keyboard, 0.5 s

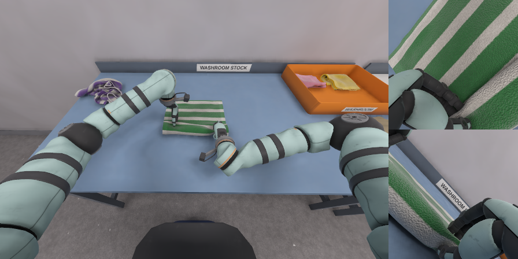R 94 455 334, 1 85 53, 2 -53 85, 11, tips 14 29 104, 18 52 105, 4 52 105. L -89 451 379, -1 85 -53, -2 -53 -85, 11, tips 13 -26 105, 18 -48 105, 3 -50 105. Base. Head 0 40. Camera 1279, 0 80 60, 100 0 0

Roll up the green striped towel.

R> x1 thumb 0 -3 1 index 0 2 1 middle 0 2 1 L> r2 w1 i2 z27 thumb -1 17 1 index 0 -20 1 middle 0 -18 1
